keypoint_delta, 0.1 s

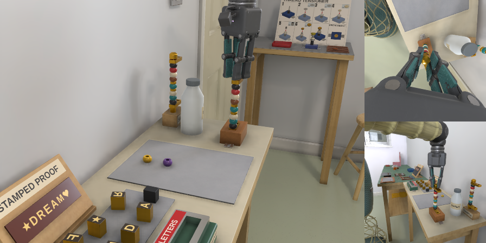R 135 217 902, -1 100 -1, -59 0 81, 18. Camera 399, 1 36 93, 100 -2 0

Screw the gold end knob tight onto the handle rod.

R499500500510501493491501507
